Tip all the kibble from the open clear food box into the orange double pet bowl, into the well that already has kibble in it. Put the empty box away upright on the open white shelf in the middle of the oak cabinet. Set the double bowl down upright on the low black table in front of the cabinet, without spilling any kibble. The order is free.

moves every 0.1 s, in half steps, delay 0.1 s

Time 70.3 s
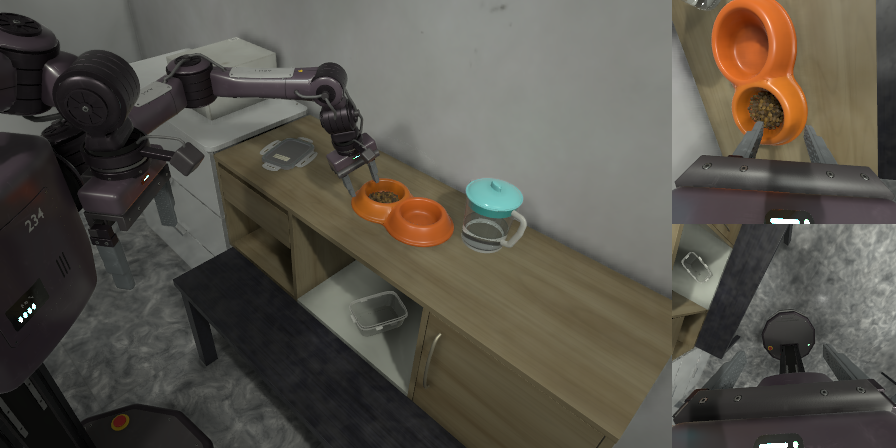C539 R441606366500600500482500402110e391536301 L520672496530594514415533460058e426602494

L498534500
L498542500
L493540497500500500500
L486532492
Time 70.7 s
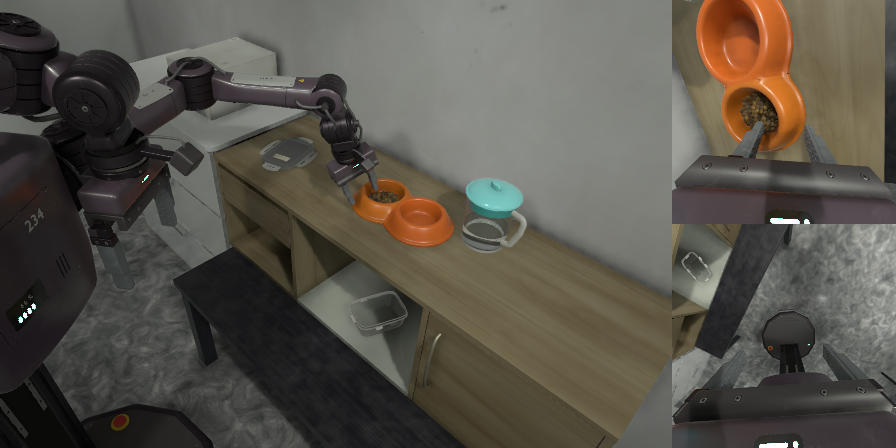C539 R441606366500600500482500402110e391536301 L520679496530594514415533459058e426604494

L473518487
L462508481
L448500475
L439500471
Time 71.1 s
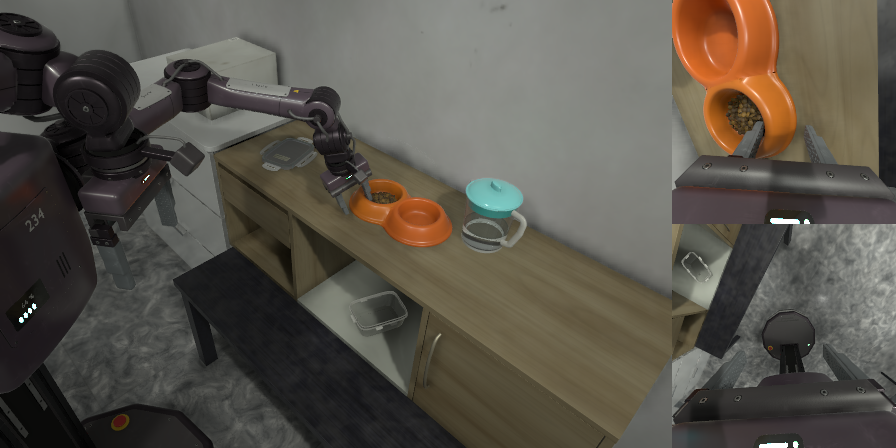C539 R441606366500600500482500402110e391536301 L515684494530594514415533459058e422605496

L437498469
L435498470
L435498470
L437498469
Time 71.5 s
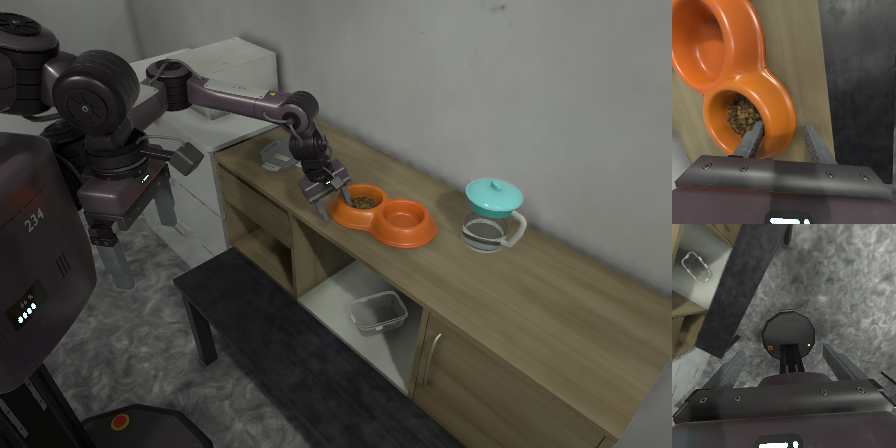C539 R441606366500600500482500402110e391536301 L502684488530594514415533459058e411607500

L446502474
L459506479
L477510488
L489514496
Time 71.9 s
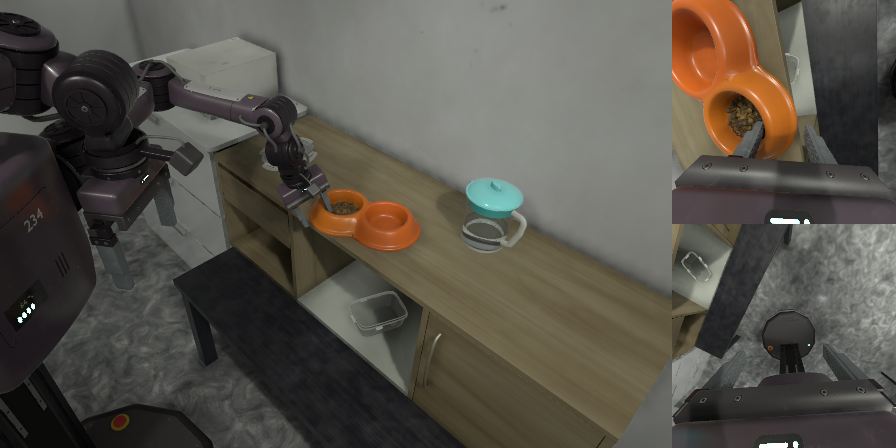C539 R441606366500600500482500402110e391536301 L491685482531594514415534459058e403608501

L496512499
L500510498
hold
hold
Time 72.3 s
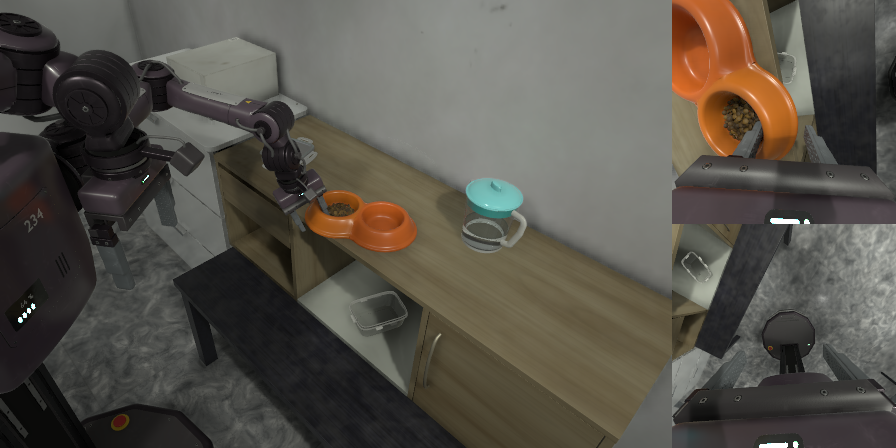C539 R441606366500600500482500402110e391536301 L490688482530594514415533459058e402608501

hold
hold
hold
hold
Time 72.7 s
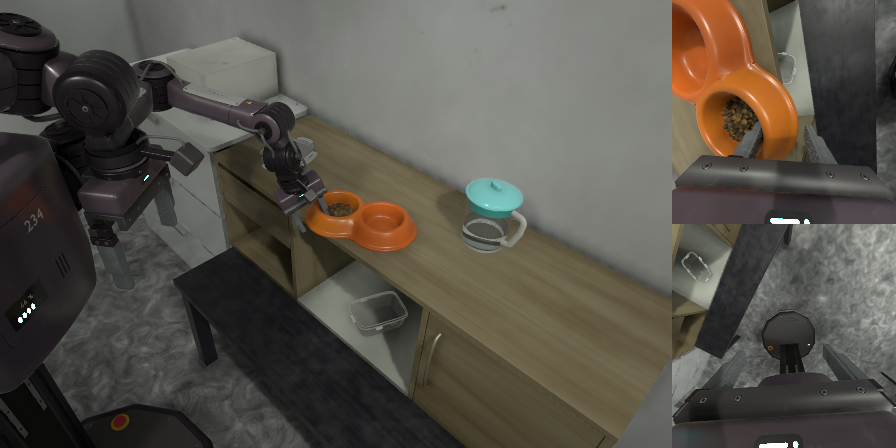C539 R441606366500600500482500402110e391536301 L490688482530594514415533459058e403608501

hold
hold
hold
hold
